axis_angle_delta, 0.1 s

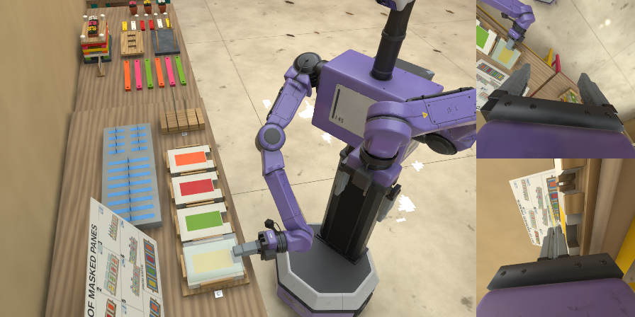R 611 -59 21, 84 -54 -4, -6 -2 -100, 2. L 528 221 423, 0 0 -100, 0 100 0, 94. Base. Camera 1121 405 1054, -54 -50 -68, -70 72 2

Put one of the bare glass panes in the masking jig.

right position: 0.2 0.0 -0.6; rotation: -0.80 0.60 0.08 0.3; gripper: 0.0
left position: 0.0 0.0 0.0
base: 0.0 0.0 0.0
